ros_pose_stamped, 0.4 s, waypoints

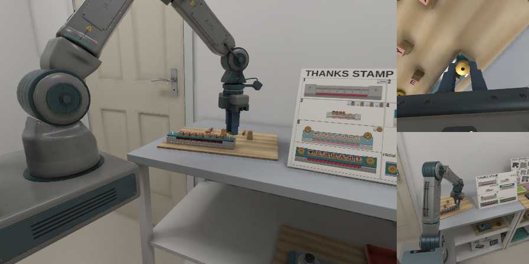R 510 -182 68, 1 0 -100, -47 -88 0, 23. Base. Camera -148 -553 276, 76 59 -27, 61 -79 0
pose: {position: {x: 0.5101, y: -0.1819, z: 0.0683}, orientation: {x: -0.970, y: 0.243, z: -0.003, w: 0.001}}
gripper: {position: 0.0233}
base: {forward: 0.0000, left: 0.0000, turn_left: 0.000}

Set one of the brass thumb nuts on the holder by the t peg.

pose: {position: {x: 0.5031, y: -0.1784, z: 0.0629}, orientation: {x: -0.970, y: 0.243, z: -0.002, w: 0.001}}
gripper: {position: 0.0200}
